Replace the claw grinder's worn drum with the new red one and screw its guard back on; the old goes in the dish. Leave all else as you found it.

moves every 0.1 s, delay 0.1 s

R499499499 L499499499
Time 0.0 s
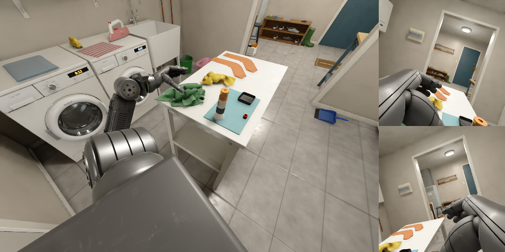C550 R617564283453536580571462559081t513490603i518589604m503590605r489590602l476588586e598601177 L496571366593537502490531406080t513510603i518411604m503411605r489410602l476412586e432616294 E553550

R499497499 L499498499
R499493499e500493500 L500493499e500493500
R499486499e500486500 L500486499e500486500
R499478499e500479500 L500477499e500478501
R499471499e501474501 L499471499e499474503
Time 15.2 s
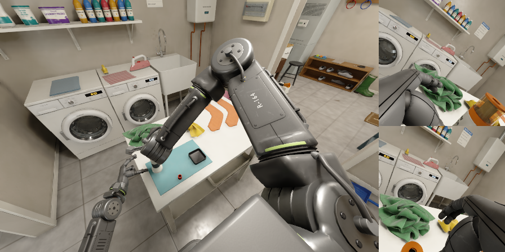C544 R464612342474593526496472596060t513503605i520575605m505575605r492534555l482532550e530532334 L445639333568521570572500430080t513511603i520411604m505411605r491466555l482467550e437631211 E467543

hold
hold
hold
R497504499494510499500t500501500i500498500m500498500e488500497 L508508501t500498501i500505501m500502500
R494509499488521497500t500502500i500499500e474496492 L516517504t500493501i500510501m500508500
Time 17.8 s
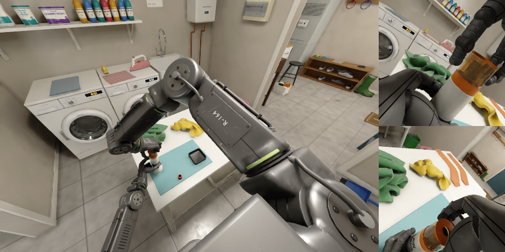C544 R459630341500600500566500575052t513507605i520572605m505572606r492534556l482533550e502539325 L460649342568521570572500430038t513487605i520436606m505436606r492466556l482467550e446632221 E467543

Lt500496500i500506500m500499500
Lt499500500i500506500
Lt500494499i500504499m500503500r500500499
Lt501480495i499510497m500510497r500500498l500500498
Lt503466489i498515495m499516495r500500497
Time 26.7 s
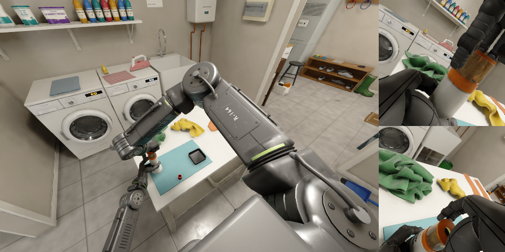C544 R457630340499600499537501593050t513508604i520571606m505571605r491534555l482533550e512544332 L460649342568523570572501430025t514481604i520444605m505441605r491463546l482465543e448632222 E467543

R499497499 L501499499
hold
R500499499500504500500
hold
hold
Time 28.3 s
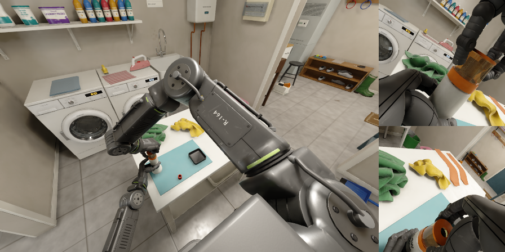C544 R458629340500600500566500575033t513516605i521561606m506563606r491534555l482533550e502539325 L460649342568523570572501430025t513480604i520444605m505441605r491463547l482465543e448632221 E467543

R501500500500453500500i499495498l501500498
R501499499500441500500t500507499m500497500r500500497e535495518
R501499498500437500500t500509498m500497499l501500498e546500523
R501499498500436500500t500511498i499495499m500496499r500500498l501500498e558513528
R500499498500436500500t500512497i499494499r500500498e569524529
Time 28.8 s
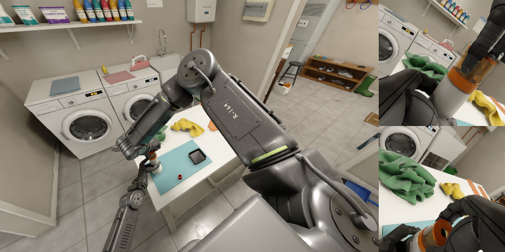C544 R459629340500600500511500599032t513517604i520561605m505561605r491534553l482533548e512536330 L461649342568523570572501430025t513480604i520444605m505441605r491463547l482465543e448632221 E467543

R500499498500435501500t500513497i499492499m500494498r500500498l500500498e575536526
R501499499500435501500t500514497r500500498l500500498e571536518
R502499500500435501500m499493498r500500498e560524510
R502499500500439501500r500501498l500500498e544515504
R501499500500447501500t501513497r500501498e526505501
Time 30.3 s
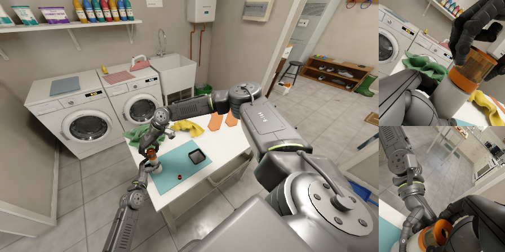C544 R458629340501600500416501445031t513517604i520561606m505561605r492536547l482534544e544561340 L460649342568524570572501430025t513481604i520444605m505441605r491463546l482465543e447632221 E467543

R499498497499462501500
hold
R500499498501493500500
hold
hold
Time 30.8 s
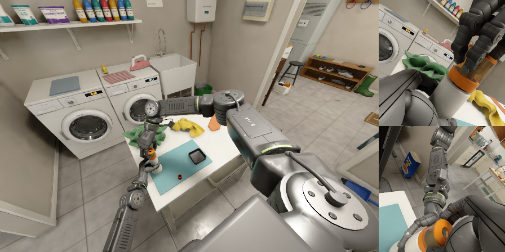C544 R459629340500600499454499411031t513517604i520561606m505561605r492536547l482535543e534565339 L461649342568523570572501430025t513481604i520444605m505441604r491463546l482465543e448632221 E467543

Rt499512498i500493499m501495499
Rt500505499i500497499m500498499
Rt500499500i500501500m499500500
Rm499501500
Rt500499500i500502500m500502500
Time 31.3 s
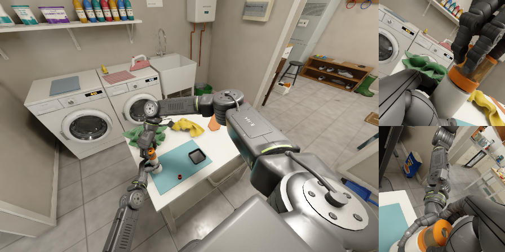C544 R458629340500600500455500411033t513515604i520561606m504561605r492536547l482535543e533565338 L460649342568523570572501430025t513481604i520444605m505441605r491463546l482465543e448632221 E467543

Rt500499500i500503500m500503500
Rt500496500i500505500m500505500
Rt500492500i500508500m500507500r500499501l500500501
Rm501506500r500498505l500498504
Rt500497500r500499504l500499503
Rr500499506l501499505
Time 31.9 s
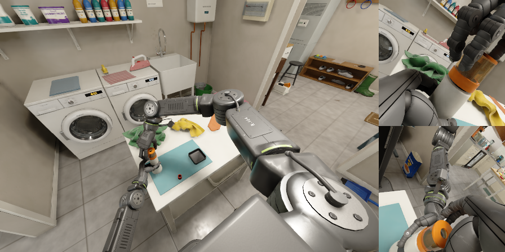C544 R458629340500600500455500411048t513508604i520569606m505569605r492535548l481534544e533565338 L460649342568524570572501430025t513481604i520444605m505441605r491463546l482465543e448632221 E467543

hold
R501499499500501500500r500499504l501499503
R501499499500517500500e514496502
R500500499500537500500l500500501
R500500499500554500500e539483503
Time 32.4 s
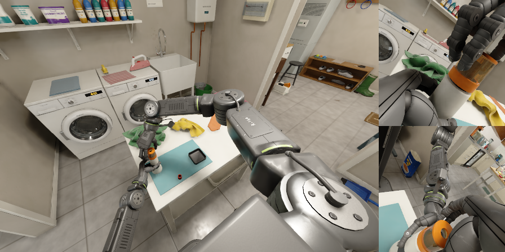C544 R458629340500600500454500411050t513508604i520571606m505570605r492534555l482533549e535565339 L461649342568523570572501430025t513481604i520444605m505441605r491463546l482465543e448632221 E467543

R501499499500561500500
R500498498500557501500
R499498497500549502500e511461499
R499498497500541502500
R500498497499538501500e492464497
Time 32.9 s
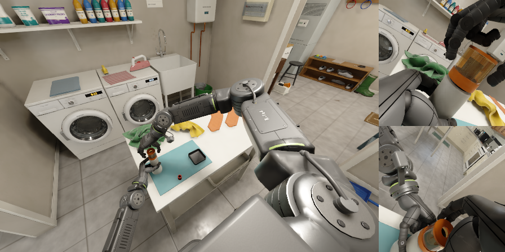C544 R458630340501600501404502473050t513508604i520571606m505570605r492534555l482533550e546555340 L460650342568524570571501430025t513481604i520444605m505441605r491463546l482465543e447632221 E467543

R501498497499538501500e500490499
R500499497499539501500
R499499499500542501500
R498498501501550501500
R498498501501558501500
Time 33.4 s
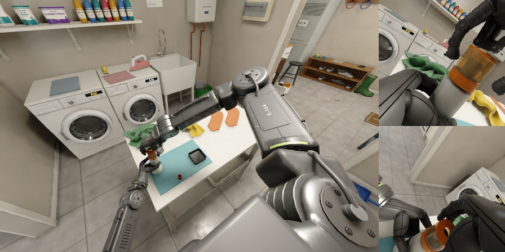C544 R459629339501600499404502528050t513508604i520571606m505570605r492534555l482533550e547550339 L460649342568523570572501430025t513481604i520444605m505441605r491463546l482465543e448632221 E467543

R498498500502563501500e471517501
R498498499502565501500e455503498
R499498499502565501500e442484494
R499499499501565500500e431470487
R500499499501565499500e427460479
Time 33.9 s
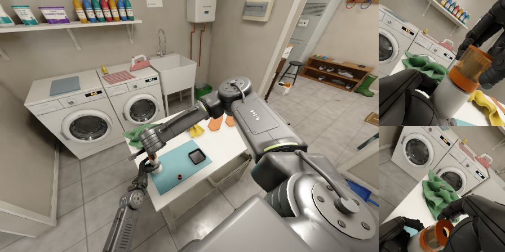C544 R458629340500600499452501588050t513508604i520571606m505570605r492534555l482533550e535555339 L460649342568524570572501430025t513481604i520444605m505441605r491463546l482465543e448632221 E467543

R500498500501565498500e426457470
R501497500501565498500e431464465 Lt500487497m500506498
R500496500501561499500e442476466
R500496499501543500500e462485475
R499497499501523500500e480494486
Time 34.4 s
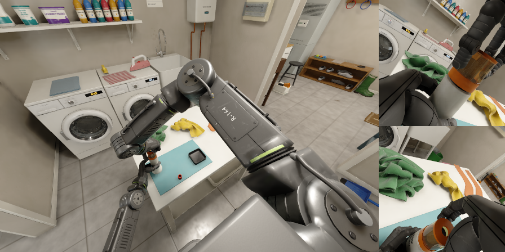C544 R459629340500600499542501591050t513508604i520571606m505570605r492534555l482533550e507541328 L461649342568523570572501430025t513481604i520444605m505441605r491463546l482465543e448632221 E467543

hold
hold
hold
Rt500501500m500499500
Rt500506500i500495500m500495500
hold
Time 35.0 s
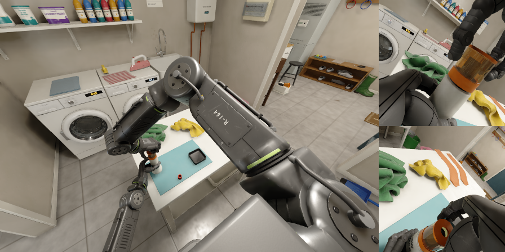C544 R458629340500600500566500575050t513508604i520571606m505570605r492534555l482533550e502539325 L461649342568523570572501430025t513481604i520444605m506441605r491463546l482465543e448632221 E467543

Rm500495500
Rt500504500i500495500m500495500
Rt500504500i500495500m500495500
Rt500504500i500494500m500495500
Rt500504500i500494500m500495500
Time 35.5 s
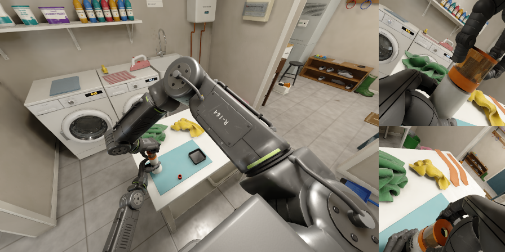C544 R458629340500600500566500575035t513515604i520563606m505563605r492534555l482533550e502539325 L461649342568523570572501430025t513481604i520444605m506441605r491463546l482465543e448632221 E467543

Rt500502500i500498500m500499500
Rt500508499i499496499m500497499r500500499l500500499
Rt501514497i499494498m500494498r500500497l500500498
R501500499500487500500t501515496i499493498m500493497l501500498
R501499499500467500500t501516496i499491498m500491497l501500498
R501499499500449500500t501515497r500500498l501500498
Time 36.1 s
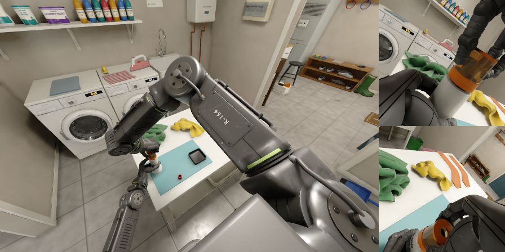C544 R458629340500600500560500580030t513518604i520561605m505561605r492534553l482533548e503539325 L461649342568523570572501430025t513481604i520444605m506441605r491463546l482465543e448632221 E467543

R501499499500439500500m500492498r500500498e538495519
R501499498500436500500r500500498l500500498e549505525
R501499498500436500500e564521531
R501500498500436500500r500500498l500500498e573531530
R501499499500436501500e575537524
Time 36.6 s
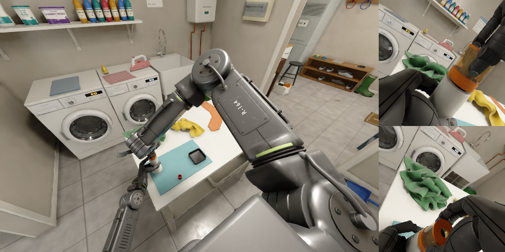C544 R458629340501600499477501597030t513517604i520560605m505560605r492533550l482533545e518537333 L460649342568523570572501430025t513481604i520444605m506441605r491463546l482465543e448632221 E467543

R501499500500435501500e567531515
R501500500500435501500r499501498l500501499e556523508
R501500500500441501500e538511503
R501500500500449502500e520500500
R500500499499456502500e503488498
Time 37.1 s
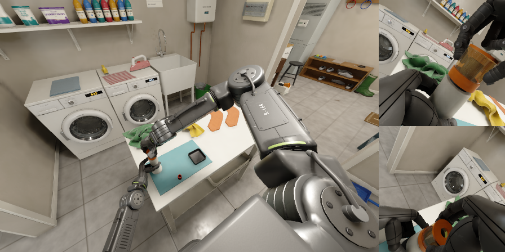C544 R458629340502600500412502548030t513517604i520560605m505560605r492534548l482534544e543548339 L460649342568524570572501430025t513481604i520445605m506441605r491463546l482465543e447632221 E467543

R499499500500461501500e498493499
R498499501500463501500e504511501
R499500501500463501500 Le496499502
R500499500499461501500
R500499499499454501500
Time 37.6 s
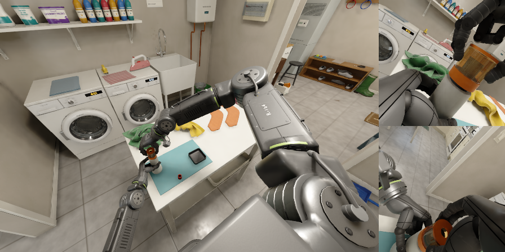C544 R458628340501600501400501491030t513517604i520560605m505560605r491534548l482534543e546549339 L460649342568523570572501430025t513481604i520445605m506441604r491463546l482465543e448632221 E467543

R500499498499446501500
R499499497499439501500e469531498
R499499497499437501500
R499498497499452501500t499516497r500501499l500501499
R500498498499472501500
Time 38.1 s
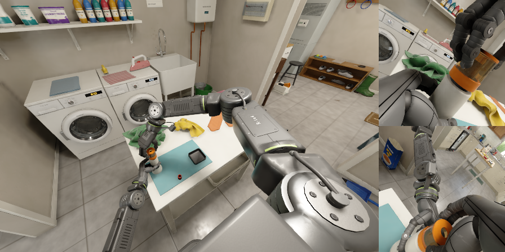C544 R458629340501600500441501419030t514517604i520560605m505560605r491534548l482534543e539564339 L460649342568524570572501430025t513481604i520445605m506441604r491463546l482465543e448632221 E467543

R500499498
hold
hold
hold
hold
Rt501514497i499494499m500494498r500501500
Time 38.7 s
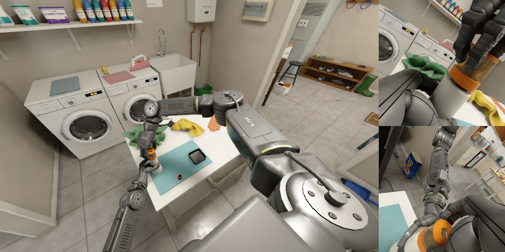C544 R458628340500600500455500411030t512517605i520560605m505560605r491535547l482535542e533566338 L460649342568523570572501430025t513481604i520445605m506441604r491463546l482465543e448632221 E467543

Rt500506499i500497499m500497499
Rt500499500i500501500m500501500r500499500
Rt500499500i500501500m500501500r500499500
Rt500499500i500502500m500502500
Rt500498500i500502500m500502500
Rt500496500i500504500m500505500
Rt500492500i500508500m500508500r500499503l500500502
Rt500494500m500507500l501498503
Rr500499506l501498505
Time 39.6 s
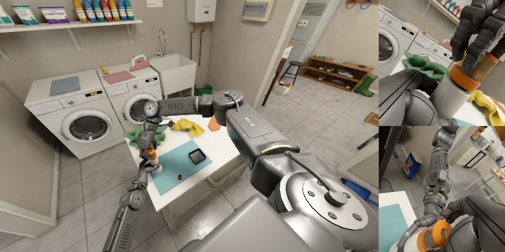C544 R458628340500600500455500411046t512510605i520568605m505568606r492534548l482535543e533566338 L460649342568523570572501430025t513481604i520445605m506441604r491463546l482465543e447632221 E467543

Rt500499500l500499503
hold
R500499499500501500500r500500502l500500501
R500500499501517500500l501499502e513496502
R500500499501538500500r500500502
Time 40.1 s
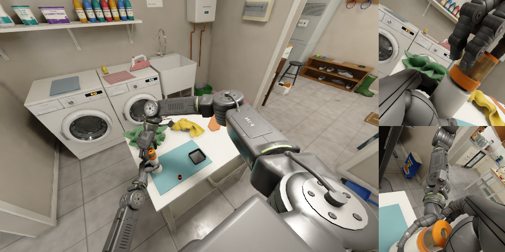C544 R458628340500600500455500411050t512507605i520570605m505570605r492533553l482533547e533566338 L461649342568523570572501430025t513481604i520445605m506441604r491463546l482465543e448632221 E467543

R501499499501554500500e538483504
R501499499500561501500l500500501
R501498498500557501500e525466500
R500498497499549502500 Le499500501
R500498497499542502500e498459498
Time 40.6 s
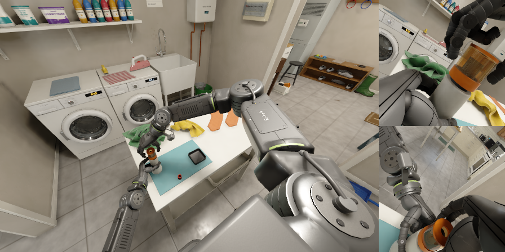C544 R458629340501600501408502460050t512507605i520570605m505570605r492533555l482532550e546558340 L460649342568524570571501430025t513481604i520445605m506441604r491463546l482465543e447632221 E467543

R500498497499539501500e495470498
R500499496499539501500e502495499
R500499497499541501500e508517501 Le499501501
R499498499500545501500
R498497501501552501500
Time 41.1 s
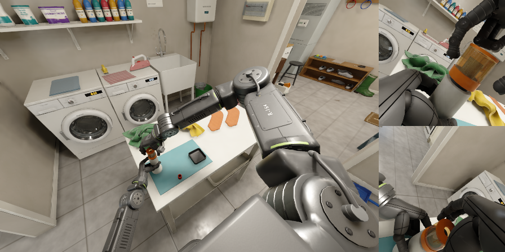C544 R459628339501600499402502518050t512507605i520570605m505570605r492533555l482532550e547549339 L461649342568523570571501430025t513481604i520445605m506441604r491463546l482465543e448632221 E467543

R498498501502559501500e481524500
R498498500502564501500e466512501
R498499499501565501500e452496498
R499499499501565500500e439480493
R500499499501565500500e428466485
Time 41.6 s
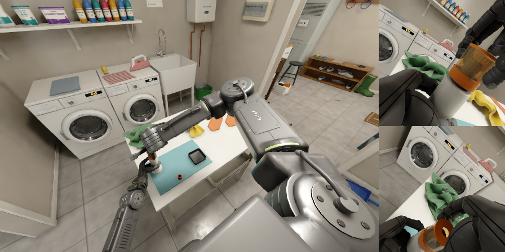C544 R458629340500600499447501585050t512507605i520570605m505570605r492533555l482532550e539557340 L460649342568523570572501430025t513481604i520445605m506441604r491463546l482465543e447632221 E467543

R500499499502565499500e423459476
R500497500502565498500e426459469
R501497500501566498500e432465464
R500496500501558499500e445475466
R499497499501539500500e466487477
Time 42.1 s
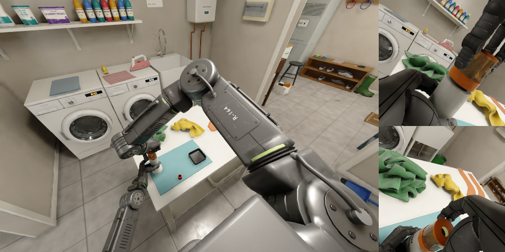C544 R459629340500600499546501589050t512507605i520570605m505570605r492533555l482532550e511542331 L461649342568523570572501430025t513481604i520445605m506441604r491463546l482465543e448632221 E467543

R499497499
hold
hold
hold
Ri500498500m500498500
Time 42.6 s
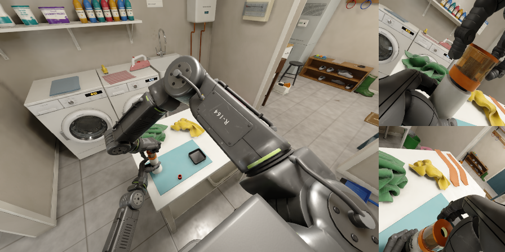C544 R458628340499600500566500575050t512507605i520570605m505570605r492533555l482532550e502539325 L461649342568523570572501430025t513481604i520445605m506441604r491463546l482465543e448632221 E467543

Rt500504500i500495500m500495500
Rm500495500
Ri500495500m500495500
Rt500504500i500495500m500495500
Rt500504500i500495500m500495500
Rt500504500i500495500m500494500
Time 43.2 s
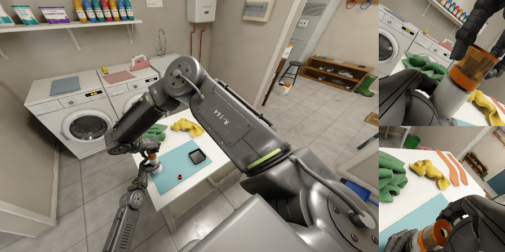C544 R458628340500600500566500575041t512511605i520565605m505565606r492533555l482532550e502539325 L461649342568523570572501430025t513481604i520445605m506441604r491463546l482465543e448632221 E467543

Rt500505500i500495500m500494500
Rt500505500i499500500m500500499
Rt500503499i499499500m500498499
Rt501507498i499496499m500495498r500501499l500501499
Rt501511498i499492499m500492498r500500497l501500498
R501500499500499500500i499493498l501500498
R501500499500483500500l501500498
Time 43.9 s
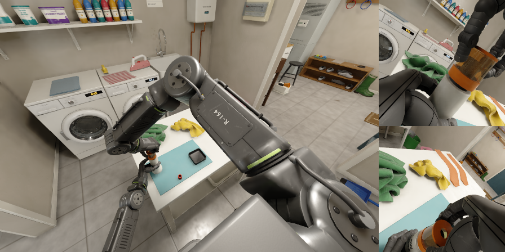C544 R458628340500600500566500575031t513516604i520560605m505560605r492534554l482533549e502539325 L460649342568523570572501430025t513481604i520445605m506441604r491463546l482465543e448632221 E467543

R501499500500463500500t500511498r500500498l500500498
R501499499500446500500r500500498l500500498e526487511
R501499499500439500500r500500498l500500498e540496520
R501499498500436500500e552507526
R500499498500436500500r500500498l500501498e564521530
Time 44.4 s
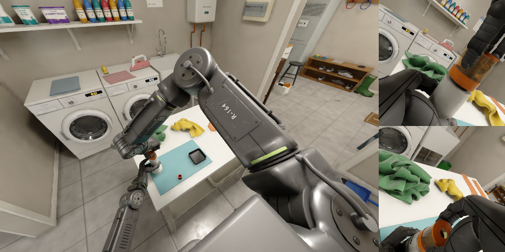C544 R459628340500600500529500596031t513516604i520559605m505559605r492533551l482533546e510535328 L461649342568523570572501430025t513481604i520445605m506441604r491463546l482465543e448632221 E467543

R500500498500435500500e573534529
R501499499500435501500e573537522
R502499500500436501500i500494499r500501499l500501499e567530514
R502499500500436501500e550516506
R501499500500442502500e534508502
